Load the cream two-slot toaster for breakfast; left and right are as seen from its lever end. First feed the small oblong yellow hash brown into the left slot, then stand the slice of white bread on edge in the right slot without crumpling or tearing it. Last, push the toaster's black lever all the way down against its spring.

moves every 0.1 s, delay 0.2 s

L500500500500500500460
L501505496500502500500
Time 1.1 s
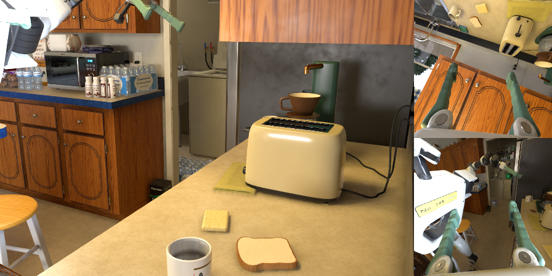C515 R407494434497507600600495503124e348531341 L476492543561550439559524578124e373466640

L503512490499505500500
L507522482499509500500
L510530475499512500500
L512537470500514500500
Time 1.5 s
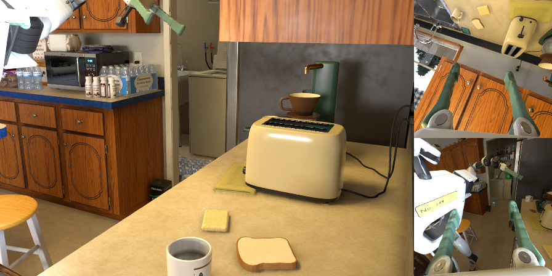C515 R407494434497507600600495503124e348531341 L477495540558549435563524574108e375468641

L512539468501515499500
L512540467501515498500
L512540467502515498500
L512540468503514498500
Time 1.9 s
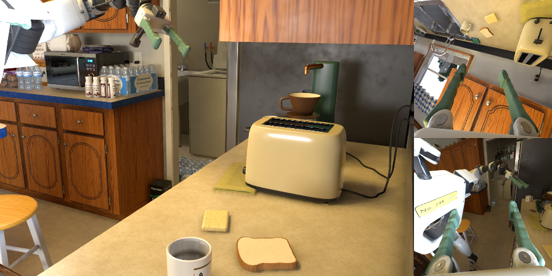C515 R407494434497507600600495503124e348531341 L482511526543549424578523559084e393476640

L513540468503514497500
L514539469504513497500
L515538469506512497500
L515537469507512497500e546548463
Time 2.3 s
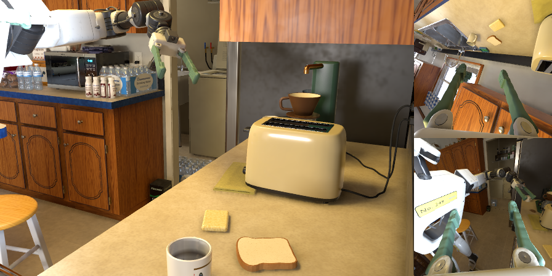C515 R407494434497507600600495503124e348531341 L488529512527551418590518541084e415492634

L515538468507512497500
L516538468508512497500
L516539468509511497500
L516539468510510496500
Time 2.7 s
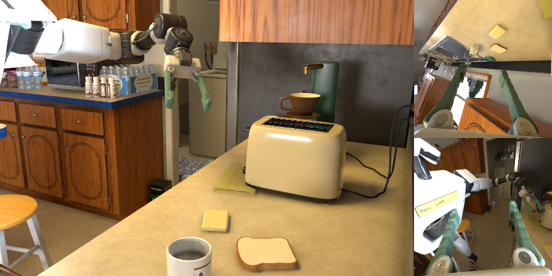C515 R407494434497507600600495503124e348531341 L495546498514558420596511524084e434514618

L516539468511509496500
L516538468511508497500
L516539469511508498500
L515540469512508498500
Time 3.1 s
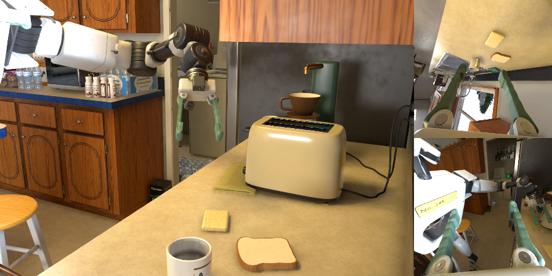C515 R407494434497507600600495503124e348531341 L502564484504569427599504509084e449522597

L514540469512507498500e520492445
L512539472512506498500e516488447
L511537476512505498500e512490447
L507531482511505498500e507492453
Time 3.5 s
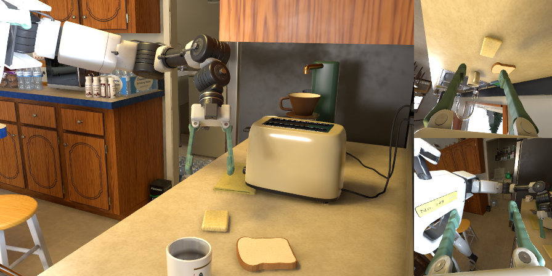C515 R407494434497507600600495503124e348531341 L508581470497580440600501497084e460521572

L504524490509504498500e504491466
L503513496506502499500e501491481
L501506500e501496493
Le500499500
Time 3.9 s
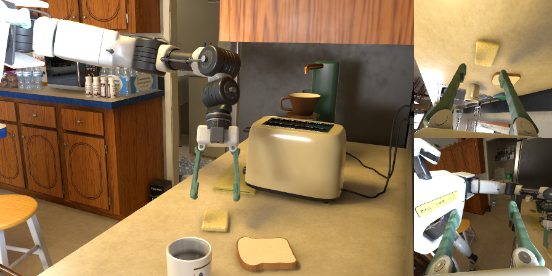C515 R407494434497507600600495503124e348531341 L511594463495588452599500489084e463517552

L500500500
hold
hold
hold
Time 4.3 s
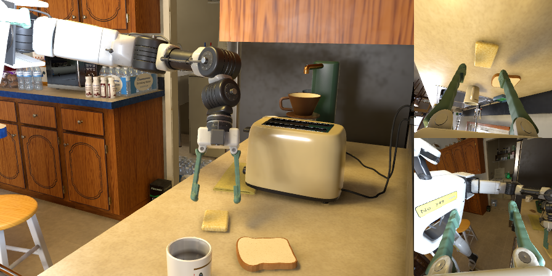C515 R407494434497507600600495503124e348531341 L511594463495588453599500489084e464516549

L500510499
L500521498
L500525497
L501523497
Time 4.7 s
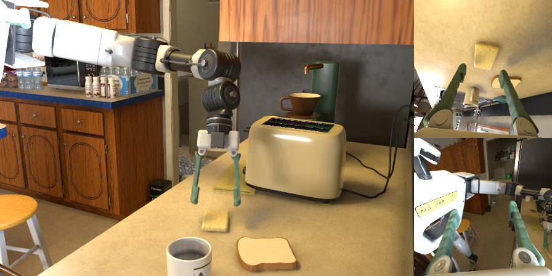C515 R407494434497507600600495503124e348531341 L511597463495588454599500489084e463517549

L501517498
L499511498
L500504499
hold
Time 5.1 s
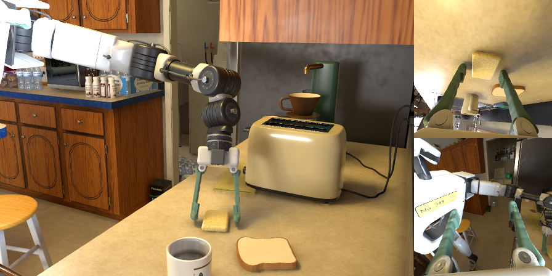C515 R407494434497507600600495503124e348531341 L511606462495588454599500489084e462521546

hold
L500500500500500500474
hold
hold
hold
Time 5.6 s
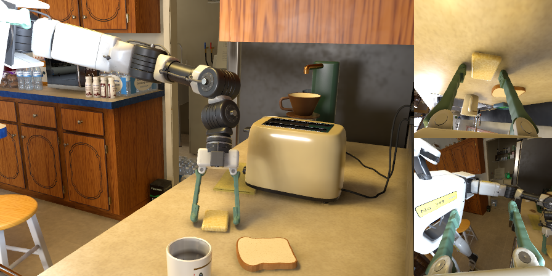C515 R407494434497507600600495503124e348531341 L511607462495588454599500490084e462522546

hold
L500501500500500500497
L499501503500498500500
L498501508500495500500
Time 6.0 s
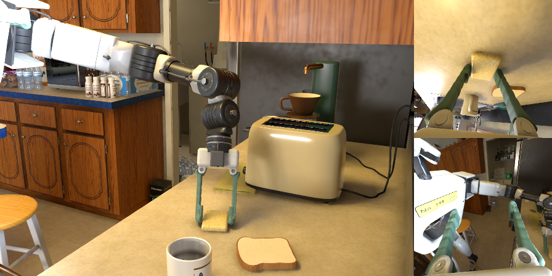C515 R407494434497507600600495503124e348531341 L511607462495588453599500489059e462522546

L496501514500492500500
L495501521500489500500
L493501526500486500500
L490501529500484500500
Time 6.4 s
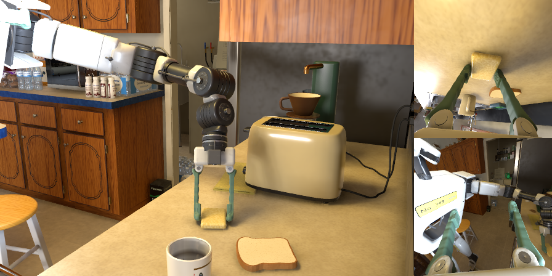C515 R407494434497507600600495503124e348531341 L510607466500588453600500499059e462524553

L488501529500483500500
L488501529501483500500
L487501528501483501500
L486501527500483501500
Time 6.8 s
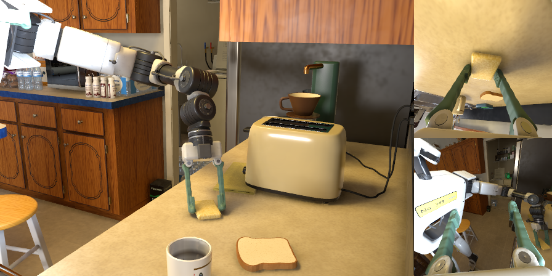C515 R407494434497507600600495503124e348531341 L505607478512588454597500524059e458528572

L485501527500483500500
L484501527501483500500
L483501527501483500500
L482501526500483500500
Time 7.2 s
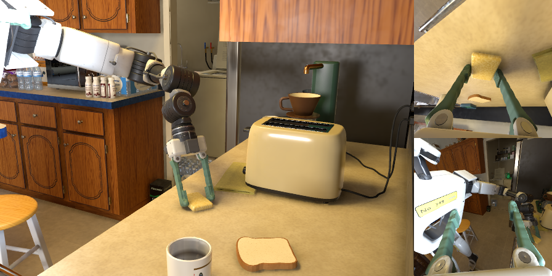C515 R407494434497507600600495503124e348531341 L499607490523588459587500549059e452529587

L481501525500483501500
L480501524501484501500
L481501522501485500500
L483501519501486501500
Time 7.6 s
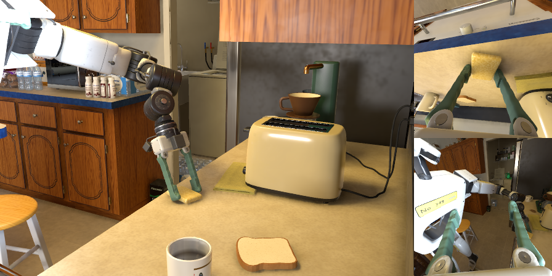C515 R407494434497507600600495503124e348531341 L491607502532589467572500570059e447529597

L486501514501489501500
L491501509501493500500
L495501505500497500516
L498501502500499501500
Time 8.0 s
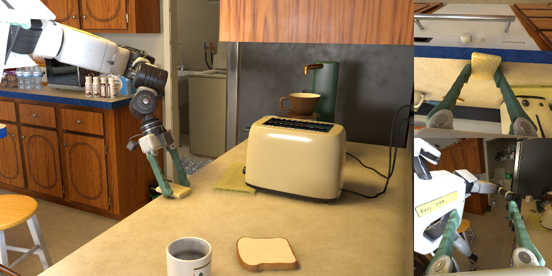C515 R407494434497507600600495503124e348531341 L484607509538589474557500582059e444528602

hold
hold
hold
hold
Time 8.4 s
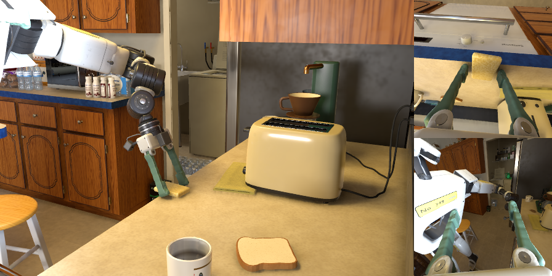C515 R407494434497507600600495503124e348531341 L483607510538589474555500583075e444528602

hold
hold
L498495503497499503500
L495490507493497506500
L493489513489495509500
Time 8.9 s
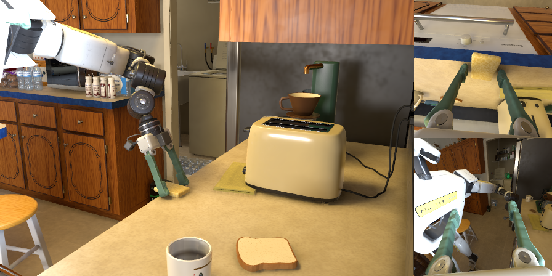C515 R407494434497507600600495503124e348531341 L483607510537589474555501583075e444528602

L490490517486494510500
L491492518484494510500
L493496517483495510469
L495499514483495509500
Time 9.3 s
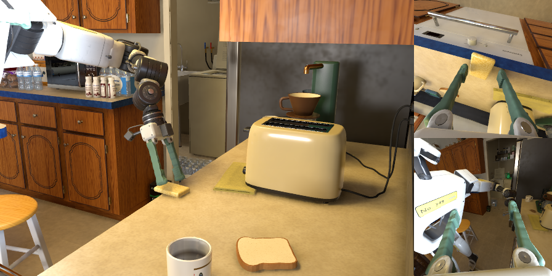C515 R407494434497507600600495503124e348531341 L479602516528588462547522586075e437522613

L495500511483496508500
L495502508483496508500
L495504507482495507500
L495505505482496507500
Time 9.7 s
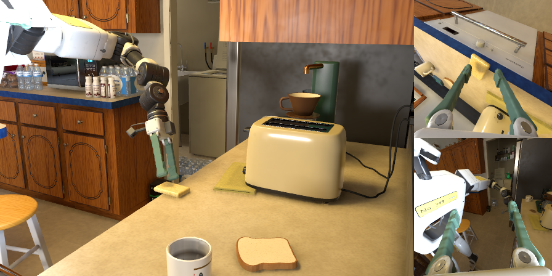C515 R407494434497507600600495503124e348531341 L477601522520579442536549580051e426513626

L496506504482496507500
L496507502482496506500
L496507501482497506500
L496506500481497506500
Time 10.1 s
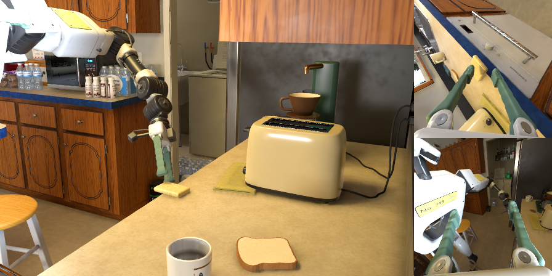C515 R407494434497507600600495503124e348531341 L475604524516563424524572565044e421510630

L496506499481497506500
L497505499482497505500
L497505498482497505500
L497504497481498506500
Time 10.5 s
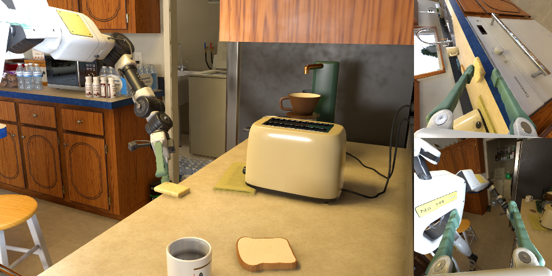C515 R407494434497507600600495503124e348531341 L474606524515542410515589544044e420516629

L498503497481498506500e500534488
L499501497482498505500
L500500496482499504500
L500500492486499504500
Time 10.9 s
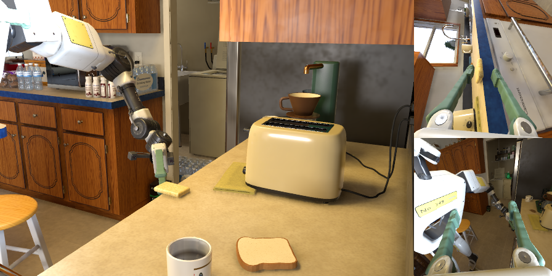C515 R407494434497507600600495503124e348531341 L472608523515517403505598518044e420529626

L501500486492499503500
L503499483
L503499484499500500500
L502500491
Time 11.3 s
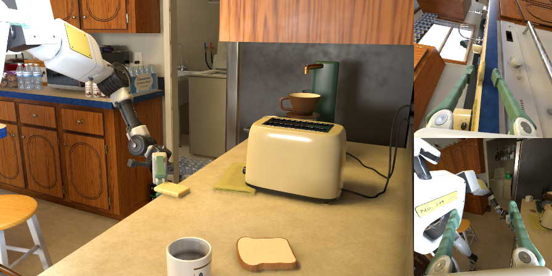C515 R407494434497507600600495503124e347531341 L472608519515501401500600501044e418542620

L501501497
hold
hold
L500500500500500500466
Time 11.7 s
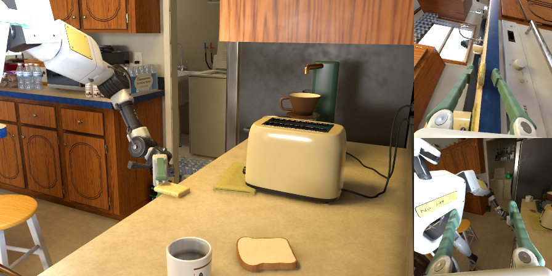C515 R407494434497507600600495503124e348531341 L473608516515500401500600500044e419544618

hold
hold
hold
hold
hold
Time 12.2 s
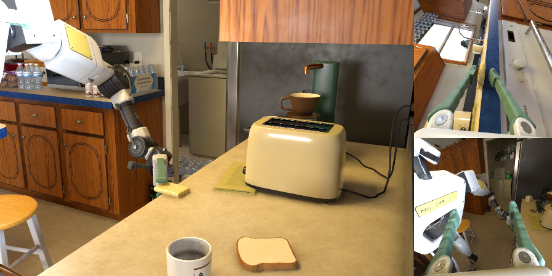C515 R407494434497507600600495503124e348531341 L473608516515500401500600500023e419544618

L500501500
L500499500502500503496
L500496500504500507500
L500492500507500510500
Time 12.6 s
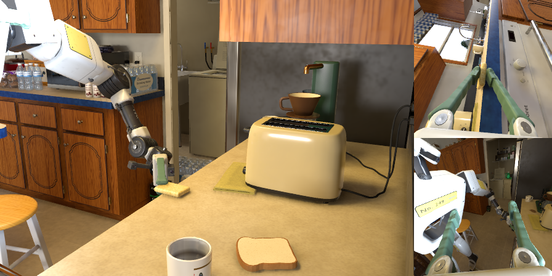C515 R407494434497507600600495503124e348531341 L473607516515500401500600500013e419544618

L500489499509500513500
L501488499510500514500
L503487499509500515500
L504484499507498515500
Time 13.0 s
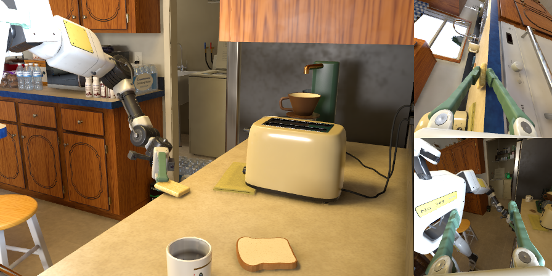C515 R407494434497507600600495503124e348531341 L474604515515512402486599510013e421534623

L507480499505495514500
L511472500501490512500
L516463502498486510500
L520458505496485510500
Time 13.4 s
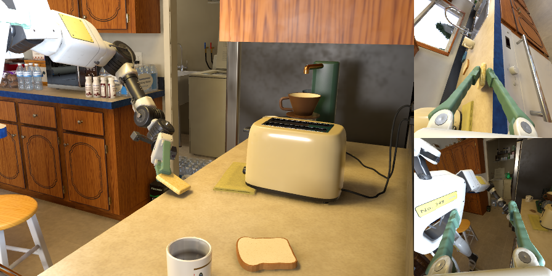C515 R407494434497507600600495503124e348531341 L475597515514526405464591519013e421522627

L525455506496485510500
L528455506496485510500
L530455506496486510500
L531456507495486510500
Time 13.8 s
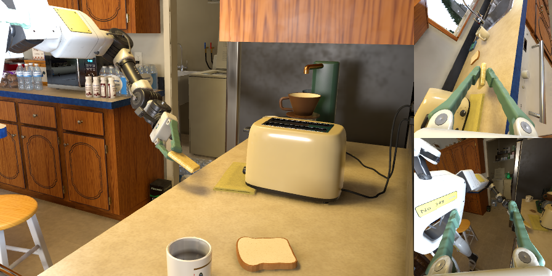C515 R407494434497507600600495503124e348531341 L484580516531526409446584506013e419510631

L533458507496485510500
L535461507496485510500
L537463506496486510500
L539467506495486511500
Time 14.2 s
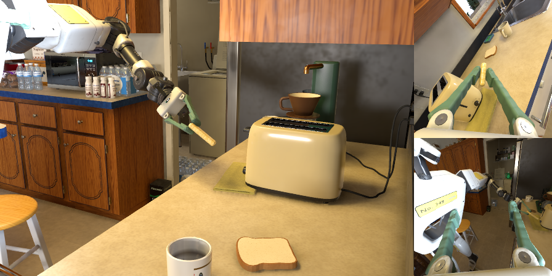C515 R407494434497507600600495503124e348531341 L498560519546527416434575488013e417500633

L540470506495485511500
L540474506496485511500
L541477505496486512500
L542480504496486512500
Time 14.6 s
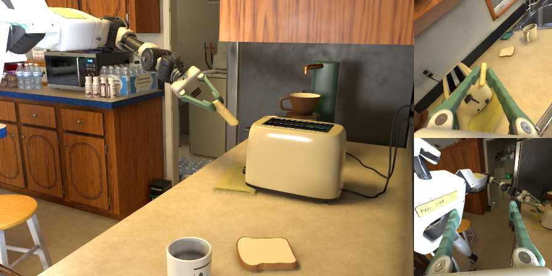C515 R407494434497507600600495503124e348531341 L515546521559530425428561468013e418500632

L542484504496486512500e526520480
L542488505496486512500
L543489505496485512500
L542493504496486513500
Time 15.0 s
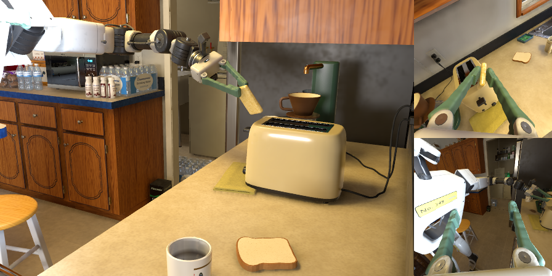C515 R407494434497507600600495503124e348531341 L533537524567538436427545449013e426508626

L540497504496486513500
L538499504497486513500
L536500504497486512500
L532503503497486513500
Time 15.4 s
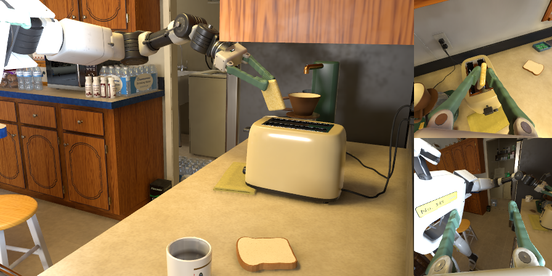C515 R407494434497507600600495503124e348531341 L552534526571547448432527432013e441514612

L528505503497487513500
L522505503497488512500
L515505502498489511500
L509505501498491508500
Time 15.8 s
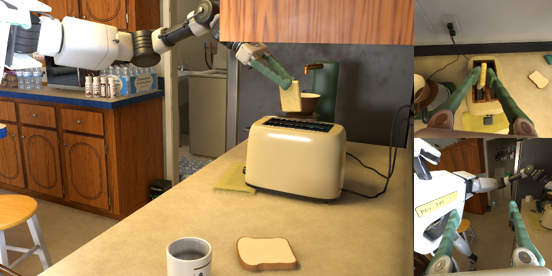C515 R407494434497507600600495503124e348531341 L566534527569559459443510418013e453512595

L504504500499494506500
L501502500500497503500
L500500500500499501500
hold
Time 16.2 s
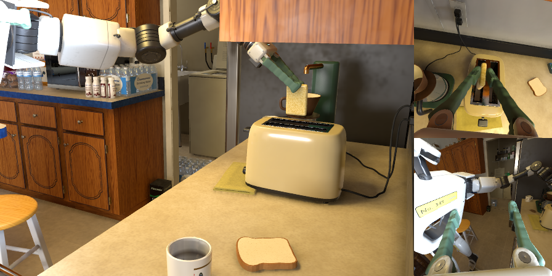C515 R407494434497507600600495503124e348531340 L571537527566567466453500412013e458508585

L500500501
hold
hold
L501504501
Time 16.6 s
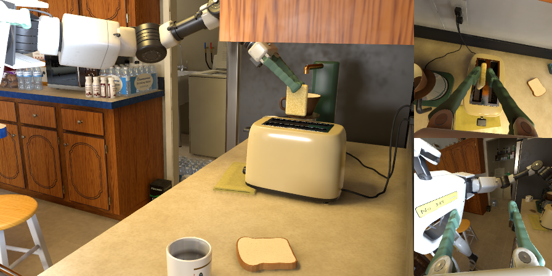C515 R407494434497507600600495503124e348531340 L571537527566568466454500411013e458508584

L501510502
L500518501
L500523501
L500527500
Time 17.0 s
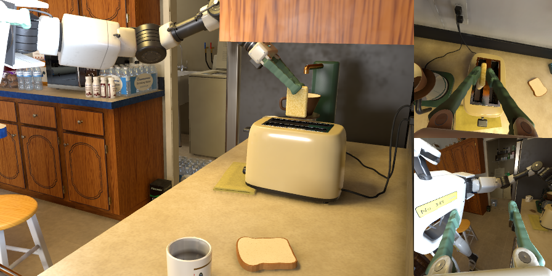C515 R407494434497507600600495503124e348531341 L571539528565568466454500411013e458509584

L500530500
L500528500
L500522500
L499514500
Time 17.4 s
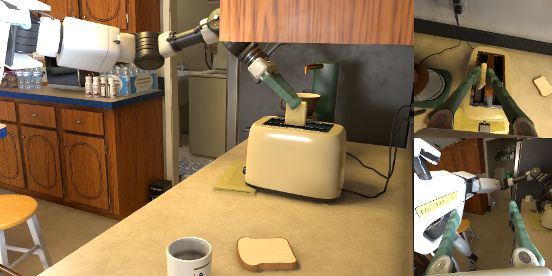C515 R407494434497507600600495503124e348531340 L571550528566568466454500411013e456515586

L499508500500499500515
hold
hold
hold
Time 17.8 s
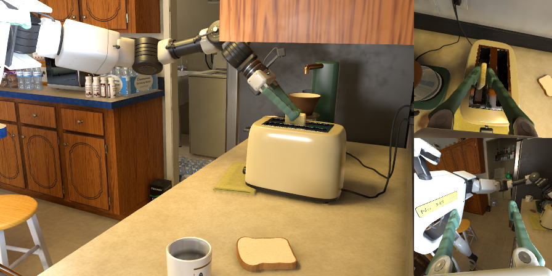C515 R407494434497507600600495503124e348531340 L571558528566567467455500411013e455519587

hold
hold
hold
hold
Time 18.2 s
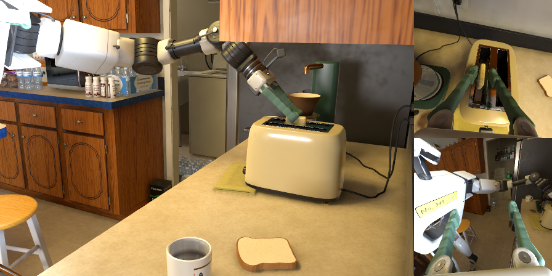C515 R407494434497507600600495503124e348531340 L571558528566567467455500411028e455519587

L495491500500499499500
L489482498500498498500e496495511
L484477486500497497500
L482476472500496497540
L484483457500495498540
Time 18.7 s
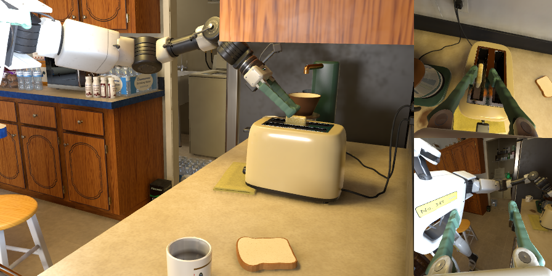C515 R407494434497507600600495503124e348531341 L568553527568566468457501410028e454518589

L489492449500495498540
L492503446501495498540
L492509448500495499540
L492514449500496499540e508507464
